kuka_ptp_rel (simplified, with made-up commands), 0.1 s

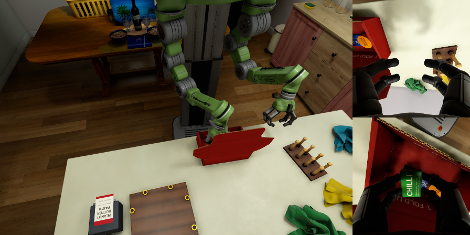R joints -25 -1 43 74 120 147 26, 482 -12 71, 6 2 -100, -49 87 -1, 40, tips 18 -28 146, 18 28 146, -18 28 146, -18 -28 147. L joints 20 -33 73 87 67 -141 -49, 459 281 164, 34 -9 -94, 0 100 -10, 46, tips 18 31 130, 18 -31 130, -18 -31 130, -18 31 130. Torso joints 705. Base. Camera 951 -241 929, -61 3 -79, 9 100 -3

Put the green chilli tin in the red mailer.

R: PTP_REL {A1 0.03, A2 0.12, A3 -1.35, A4 0.45, A5 1.25, A6 -1.63, A7 1.22}
R: GRIP(25.1)
L: GRIP(46.2)
